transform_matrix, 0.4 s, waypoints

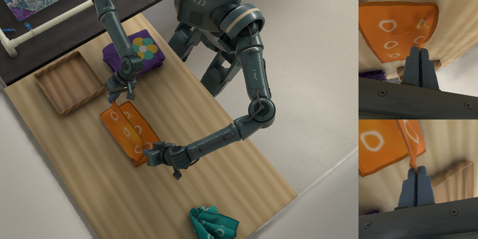R 526 65 901, 47 -8 -88, 87 -7 48, 2. L 541 321 895, 25 -61 -75, 93 -7 36, 2. Base. Camera 789 751 2298, -28 -30 -91, -80 60 4
right matrix: 0.101 0.875 0.474 0.526 0.994 -0.071 -0.081 0.065 -0.037 0.479 -0.877 0.901; gripper: 0.002
left matrix: 0.271 0.930 0.247 0.541 0.788 -0.068 -0.611 0.321 -0.552 0.360 -0.752 0.895; gripper: 0.002
base: 0.000 0.000 0.000

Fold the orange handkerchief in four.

right matrix: 0.119 0.847 0.518 0.497 0.991 -0.066 -0.120 0.069 -0.068 0.528 -0.847 0.879; gripper: 0.000
left matrix: 0.279 0.923 0.265 0.514 0.797 -0.069 -0.600 0.324 -0.535 0.379 -0.755 0.875; gripper: 0.000
